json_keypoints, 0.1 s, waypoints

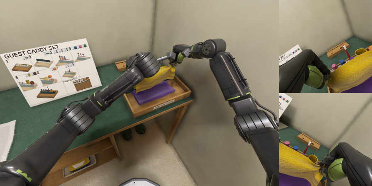R 664 -174 216, 23 25 -94, 87 38 31, 0, tips 15 31 124, 23 46 124, 4 45 125, -13 47 122, -28 49 109. L 588 -1 214, 32 0 -95, -87 -39 -29, 1, tips 14 -31 124, 17 -47 124, 5 -46 125, -13 -47 122, -28 -49 109. Base. Head 0 48. Camera 103 -2 600, 67 0 -75, 0 -100 0
{"right": {"points": [636.6, -203.5, 328.5, 655.5, -177.5, 212.4, 672.9, -169.9, 218.7], "thumb": [15.0, 31.5, 123.9], "index": [23.1, 46.1, 124.3], "middle": [4.5, 45.3, 125.0], "ring": [-12.8, 46.8, 121.7], "little": [-27.6, 48.9, 109.5]}, "left": {"points": [550.0, -0.6, 327.9, 578.9, -5.2, 211.1, 597.2, 3.1, 217.2], "thumb": [13.7, -30.7, 124.1], "index": [17.3, -47.2, 124.4], "middle": [4.5, -46.4, 125.4], "ring": [-13.0, -47.3, 121.5], "little": [-27.6, -49.0, 108.8]}, "base": [0.0, 0.0, 0.000], "head": [-0.001, 0.839]}

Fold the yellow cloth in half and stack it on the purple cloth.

{"right": {"points": [654.3, -196.4, 320.9, 673.1, -170.0, 204.9, 690.6, -162.4, 211.2], "thumb": [17.4, 49.8, 117.7], "index": [19.9, 37.0, 120.4], "middle": [4.8, 41.0, 122.6], "ring": [-12.8, 47.6, 121.7], "little": [-27.6, 49.2, 109.4]}, "left": {"points": [567.1, 6.0, 327.8, 596.1, 1.2, 211.0, 613.6, 8.9, 216.8], "thumb": [16.8, -50.1, 118.0], "index": [19.7, -35.9, 119.8], "middle": [4.9, -41.2, 122.3], "ring": [-12.9, -48.0, 121.5], "little": [-27.8, -49.4, 108.7]}, "base": [0.0, 0.1, 0.000], "head": [0.010, 0.836]}
